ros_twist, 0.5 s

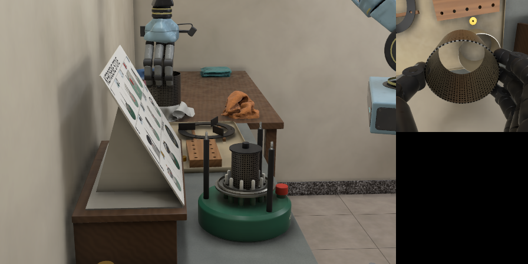R 777 53 1057, 0 1 -100, -16 99 1, 101, tips 0 -63 176, 30 55 178, 0 61 178, -30 53 178. Base. Camera 241 1598 1369, 25 -92 -29, -96 -27 0

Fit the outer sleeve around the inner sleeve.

twist: {linear: {x: -0.139, y: 0.212, z: 0.110}, angular: {x: 0.00, y: 0.00, z: -0.02}}
gripper: {position: 0.086}
thumb: {thumb_x: 0.000, thumb_y: 0.000, thumb_z: 0.000}
index: {index_x: 0.000, index_y: 0.000, index_z: 0.000}
middle: {middle_x: 0.000, middle_y: 0.000, middle_z: 0.000}
ring: {ring_x: 0.000, ring_y: 0.000, ring_z: 0.000}
cmd_vel: {linear: {x: 0.000, y: 0.000}, angular: {z: 0.000}}
